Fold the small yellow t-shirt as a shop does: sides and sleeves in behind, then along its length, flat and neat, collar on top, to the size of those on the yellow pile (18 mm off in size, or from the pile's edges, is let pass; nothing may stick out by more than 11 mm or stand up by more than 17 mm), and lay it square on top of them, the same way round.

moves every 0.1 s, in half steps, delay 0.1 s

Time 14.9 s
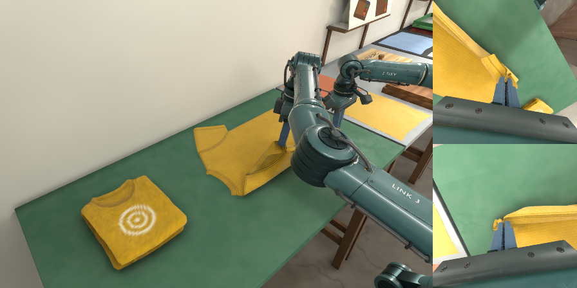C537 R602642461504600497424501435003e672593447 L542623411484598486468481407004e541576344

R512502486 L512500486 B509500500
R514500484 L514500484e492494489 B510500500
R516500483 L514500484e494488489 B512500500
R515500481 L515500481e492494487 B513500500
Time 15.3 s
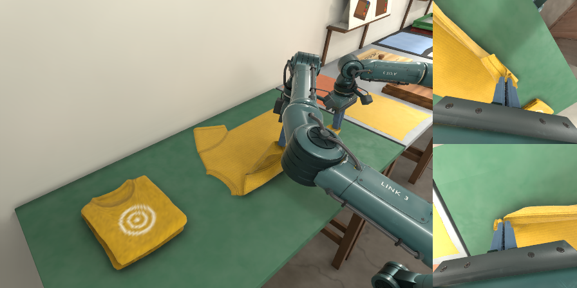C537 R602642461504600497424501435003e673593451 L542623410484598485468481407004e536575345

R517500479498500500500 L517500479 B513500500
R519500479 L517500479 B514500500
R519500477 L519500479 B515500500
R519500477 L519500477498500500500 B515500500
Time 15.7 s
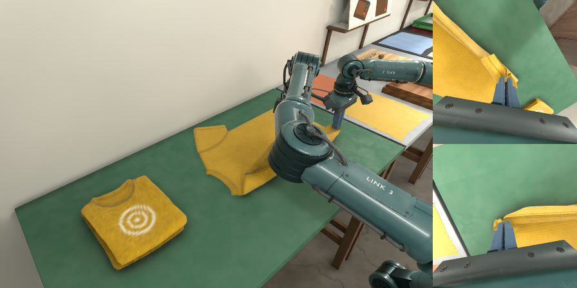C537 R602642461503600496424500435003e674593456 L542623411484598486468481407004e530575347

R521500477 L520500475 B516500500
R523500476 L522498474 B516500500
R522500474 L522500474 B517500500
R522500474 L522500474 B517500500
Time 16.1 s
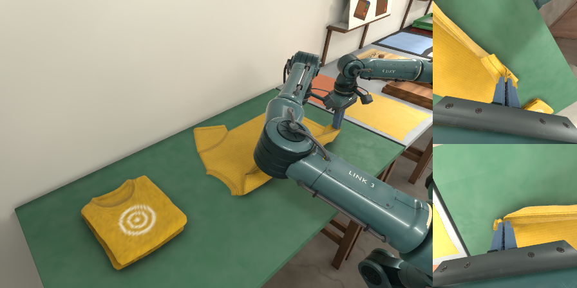C537 R601642461503600496424500435003e674594461 L542623411484597485468480407004e524575349

R522500474 L522500474 B517500500
R522500474 L520500475 B517500500
R522498474 L522500474 B517500500
R522500474 L522500474 B518500500
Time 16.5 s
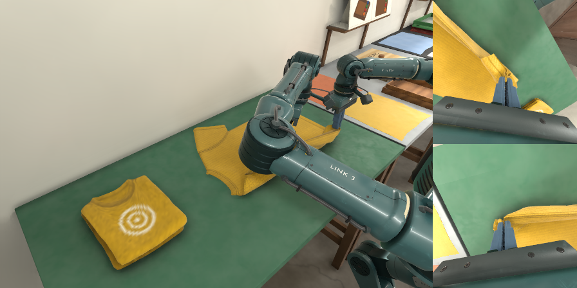C537 R601642461503600496424500435003e674594467 L542623411484597485468480407004e518575352

R522500474e520494499 L522500474e496490488 B517500500
R522500474e522494499 L520500475 B517500500
R522500474e520498499 L520500475 B516500500
R519500477e514500498 L519500477 B515500500
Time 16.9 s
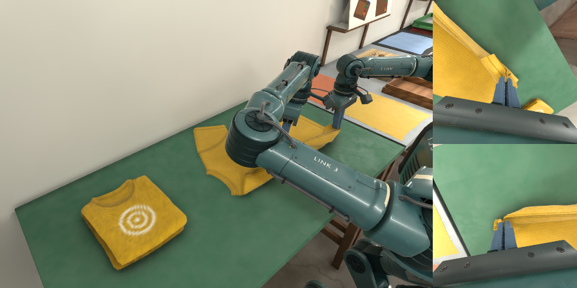C537 R602642461503600496424500435003e674593472 L542623411483598485468480407004e512573355

R519500479 L519500479 B515500500
R519500479 L519498479 B514500500
R517500481 L517500479 B513500499
R515500481 L515500479 B512500499
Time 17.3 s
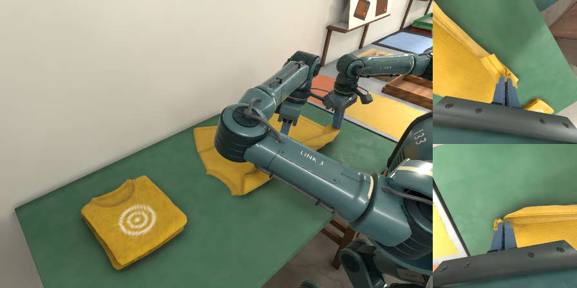C537 R601642461504600496424500435003e673593476 L542623411484598485468480407004e507573358

R515500481 L515500481 B512500500
R514500484 L514500486 B511500501
R512500486 L512500486 B509500500
R510500488 L510500488 B508500500
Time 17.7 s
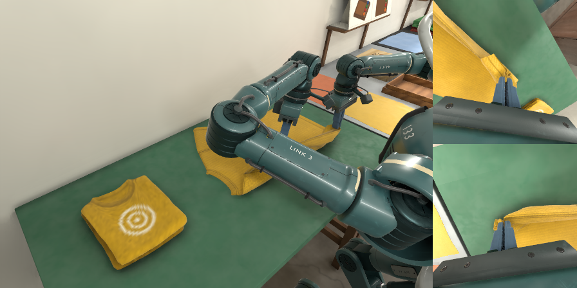C537 R601642461504600496424500435003e672593479 L542623411484598485468480407004e504573361

R509500491 L509500491 B507500500
R507500491 L507500493 B506500500
R507500493 L505500493 B504500500
R505500495 L503500493 B503500500
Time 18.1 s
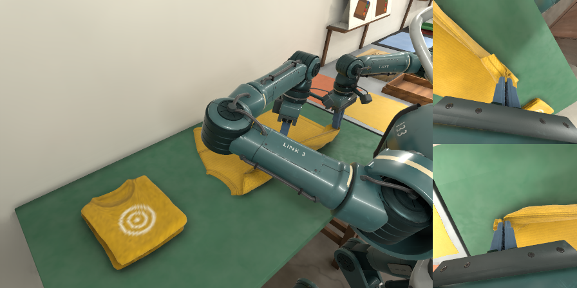C537 R601642461504600496424500435003e672593481 L542623411484598485468480407004e502573362

L502500498
L502500500
hold
hold
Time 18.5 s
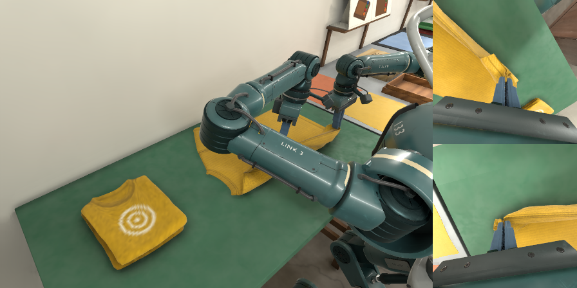C537 R601642461504600496424500435003e672594481 L542623411484598485468480407004e502573362

hold
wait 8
L498500502
R498500502 L497500505500502498500e501490496
R498500502498500498500 L493502507499502496500e503486495
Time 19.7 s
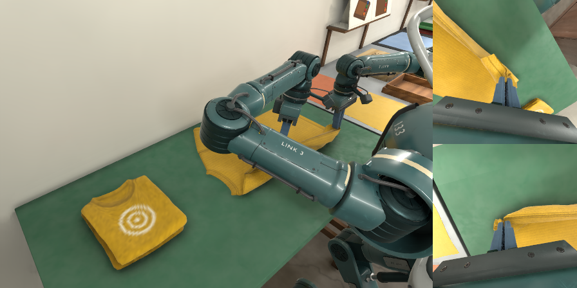C537 R601642462504600496424500435003e672594481 L542623412484598485467480408004e502572362

R496500503495500497500 L489502510499502496500e501488496
R495502505495500495500 L488506514499504494500e497500496
R495504507495500495500 L484508517499506492500
R495504507493500495500 L481508519496506490500
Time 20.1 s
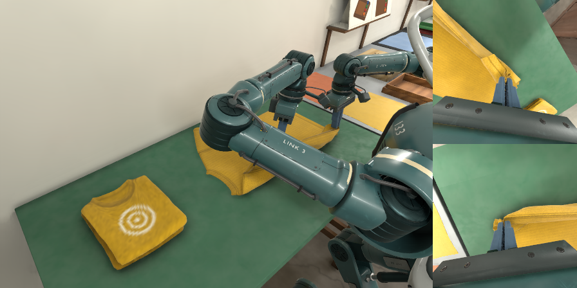C537 R600642463507600493424500435003e670594481 L539624414488598484464481409004e502572362

R495502507493500493500 L481508523496506488500
R493504509493500491500 L480512525496508488500
R491506509491500491500 L478516526498508488500
R491506509489500492500 L476518526498508486500
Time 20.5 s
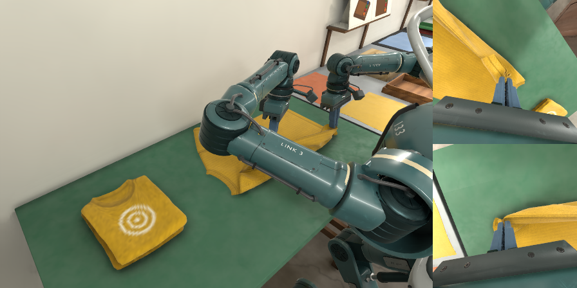C537 R599643464512599487424501435003e666595482 L535626419495598482458482411004e501576363

R494506511491500491500 L476520526498510484500
R493508509491500491500 L478522526496512484500
R493508509488500490500 L478526526496510484500
R491508509488500490500 L478526526496510484500
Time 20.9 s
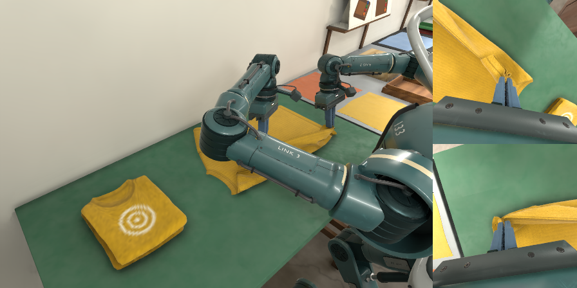C537 R598644466518596479424500435003e661596482 L530631424505598480450485415004e501581366

R491508509488500490500 L477528524498510484500
R493510507488500490500 L479528523498510484500
R495510507489500492500 L481530523498510484500
R495510507491500491500e476502500 L483530521496510484500
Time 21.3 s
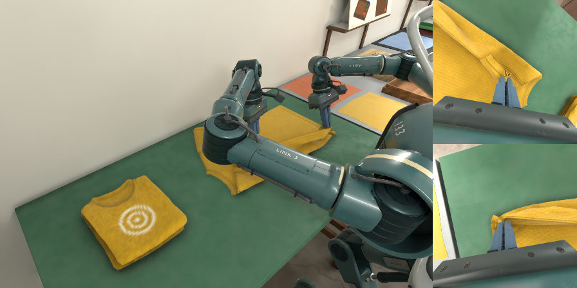C537 R596646468525592471424500435003e656597482 L526637429515596476442489419004e503587369

R495510507490500489500e476494500 L485532519496510484500
R495508507491500491500e476492500 L484532517498510484500
R497508507491500491500e480498499 L486530514498510486500
R497508505491500493500e480494499 L490526512498508488500
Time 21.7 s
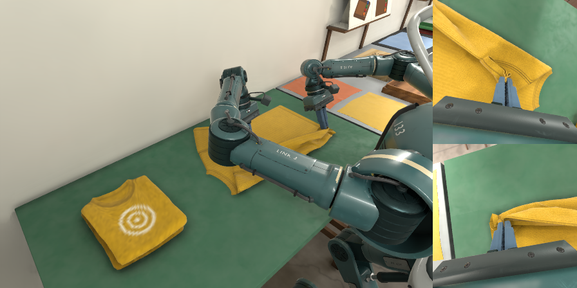C537 R595648469531588464424500435003e652597482 L522643433525593472436494424004e505592374

R497510505493500493500e484496498 L491528509496508490500
R499508504495500493500e482494499 L493526507498506490500
R500506502493500495500e486492500 L495522507499506492500
R498504502495500497500 L495516505499504494500e510508513
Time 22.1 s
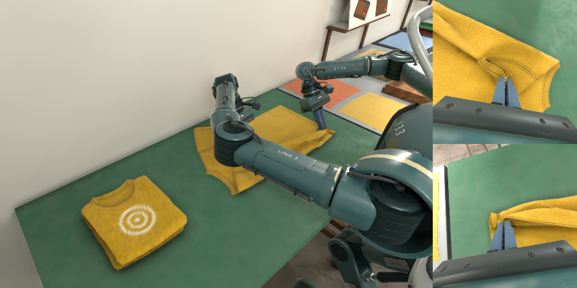C537 R594650470536584459424500435003e648595482 L521649435531590469432498427004e508596378

R498504502497500496500e490504500 L496514503499504494500e508504511
R500504500498500498500e494508501 L498510502499502496500
R500506500498500498500e500510498 L500508502
hold
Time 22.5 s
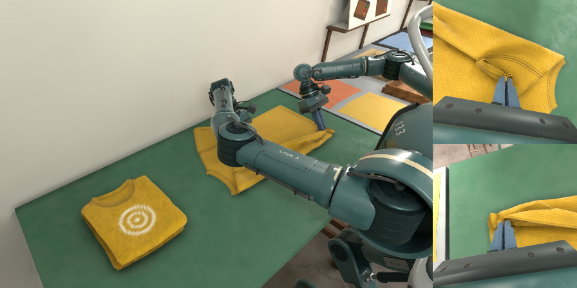C537 R594651470537582457424500435003e647596482 L520652436533588467430500429004e509597379

L500500500
hold
hold
hold
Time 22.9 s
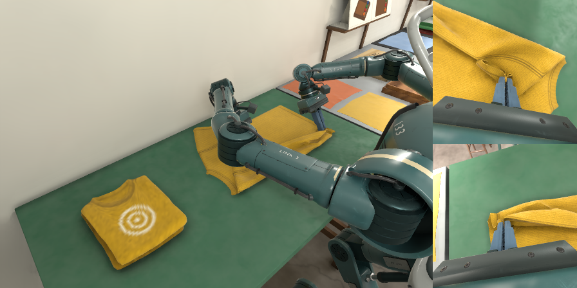C537 R594651470537582456424500435003e647596482 L520652436533589467430500429004e509597379

hold
R502500502500500500538
R503500506e500488502
R503500508e500484500
R503498506e500490502
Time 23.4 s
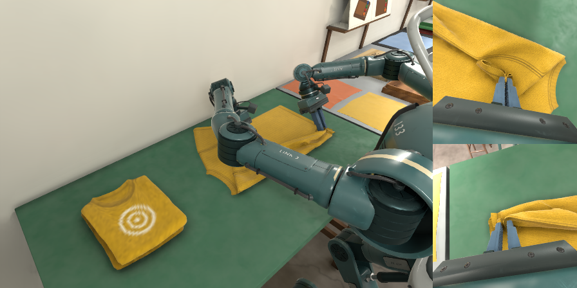C537 R594651471537582456424500435020e647594482 L520652436533589467430500429004e509597379

R503500506e500494502
R503502506
R503500506
R503500506
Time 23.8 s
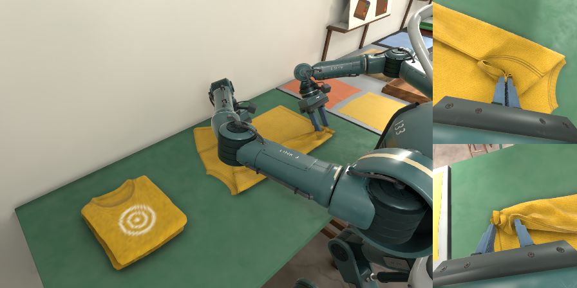C537 R595651472537582456424500435041e647593482 L520652436533589467430500429004e509597379

R499496508
R495494509
R488490512502500502500
R483486519505500503500
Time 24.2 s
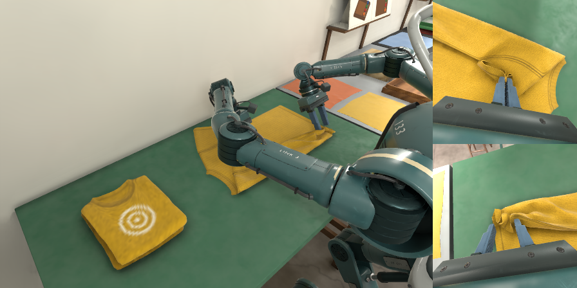C537 R595650474537582456424500435041e646593482 L520652436533589467430500429004e509597379

R479480523507500505500
R478476526509500507500
R478472526512500510500
R478470526514500514500
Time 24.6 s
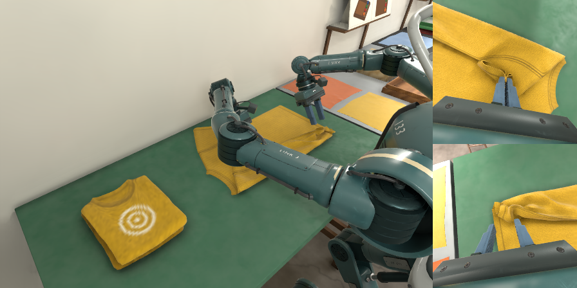C537 R590646479533586461424500435041e644590481 L520652436533589467430500429004e509597379

R481468523516500514500
R485470519516500514500
R486470514514500512500
R490472512514500512500
